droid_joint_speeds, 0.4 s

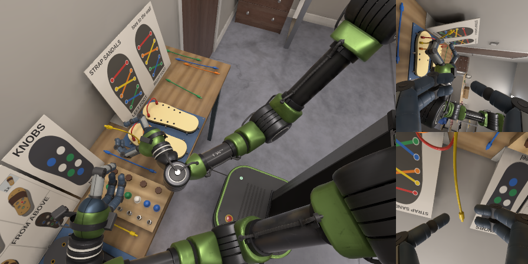R joints -53 26 70 -97 -90 -28, 633 148 1006, 99 -1 -16, -5 93 -37, 40, tips 0 -29 129, 12 28 131, -12 28 131. L joints 36 18 96 123 -97 120, 530 277 1112, 25 -94 -23, 5 -23 97, 27, tips 0 23 129, 12 -21 130, -12 -22 130. Torso joints 598. Base. Camera 304 363 1586, 16 -46 -87, -93 -37 3

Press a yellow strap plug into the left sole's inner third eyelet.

[0.01, -0.02, 0.02, 0.00, 0.01, 0.00, 0.69, 0.000, 0.000, 0.000, 0.000, 0.000, 0.000, 0.000, 0.000, 0.000, -0.01, -0.01, 0.01, -0.01, 0.01, 0.00, 0.78, 0.000, 0.000, 0.000, 0.000, 0.000, 0.000, 0.000, 0.000, 0.000, 0.000, 0.000, 0.000, 0.000]
